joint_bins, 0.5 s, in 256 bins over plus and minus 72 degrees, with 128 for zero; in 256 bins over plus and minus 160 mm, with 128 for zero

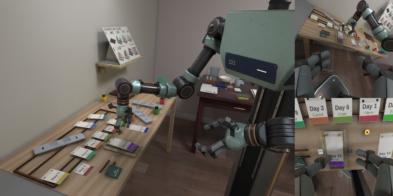R joints 19 9 81 9 -100 129, 521 -301 85, 1 0 -100, -65 -76 0, 56, tips 0 -37 138, 12 36 138, -12 36 138. L joints -30 13 139 61 -71 66, 329 77 250, 36 -79 -49, -67 -59 46, 67, tips 0 43 142, 12 -41 143, -12 -41 143. Torso joints 833. Base. Camera 723 514 615, -34 -86 -39, -93 35 5

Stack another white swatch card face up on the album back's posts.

100 161 153 162 133 133 101 128 127 128 128 127 126 128 127 126 128 129 128 128 128 128 135 128 128 128 128 128 128 128 128 128 128 128 128 128
